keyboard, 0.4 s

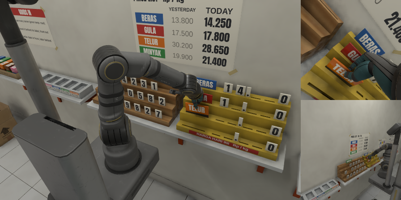R 158 605 786, 4 100 5, 57 -6 82, 0, tips 13 32 104, 13 47 106, 5 36 60. Base. Camera 1585, -5 57 82, 100 9 0

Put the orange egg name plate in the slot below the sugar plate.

> f9
